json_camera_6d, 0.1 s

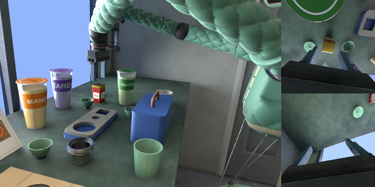R -177 -303 1212, -6 95 29, -40 24 -89, 110. L -192 -79 926, -7 95 29, -37 25 -89, 68. Camera 327, 6 -96 -29
{"right": {"position": [-0.177, -0.303, 1.212], "rotation": [0.916, 0.170, -0.364, -0.397, 0.243, -0.885], "gripper": 0.110}, "left": {"position": [-0.192, -0.079, 0.926], "rotation": [0.926, 0.166, -0.338, -0.371, 0.248, -0.895], "gripper": 0.068}}

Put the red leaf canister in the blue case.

{"right": {"position": [-0.178, -0.302, 1.212], "rotation": [0.916, 0.171, -0.363, -0.396, 0.242, -0.885], "gripper": 0.110}, "left": {"position": [-0.192, -0.073, 0.926], "rotation": [0.926, 0.166, -0.338, -0.371, 0.248, -0.895], "gripper": 0.068}}
